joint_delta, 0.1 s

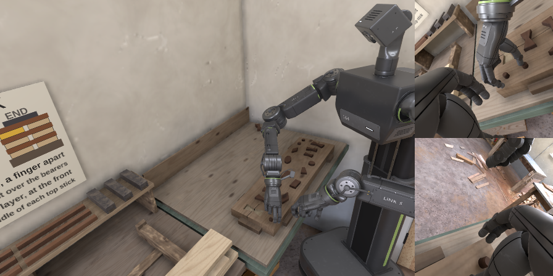R joints 61 18 -87 81 62 -40 1, 513 73 82, 3 4 -100, 44 90 5, 52, tips 12 6 105, 20 71 105, 5 71 105, -8 33 56, -18 33 50. L joints 35 60 -53 122 49 -54 23, 457 176 156, 4 -3 -100, -82 57 -5, 50, tips 13 -8 104, 20 -70 105, 6 -71 106, -8 -34 55, -18 -33 50. Torso joints 802. Base. Camera 883 708 837, -18 -86 -47, -96 27 -11

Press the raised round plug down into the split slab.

R501516507523497503505497t501504500i500500500m500500500r499500500l500500500 L501500500500501499500501t499499500i500500500m500501500r500500500l500500500 B500500500
